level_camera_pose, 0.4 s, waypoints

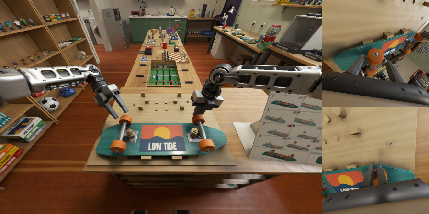R 172 384 333, -15 99 0, 99 15 0, 12. L -183 364 323, 56 67 -48, 77 -64 -1, 63. Base. Head 0 45. Camera 473, 0 71 71, 100 0 0
R543596333485599500599515500012 L454591331556567452577436499063 B500500500 E500500

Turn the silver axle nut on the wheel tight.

R542596333518598500598482501000 E499500
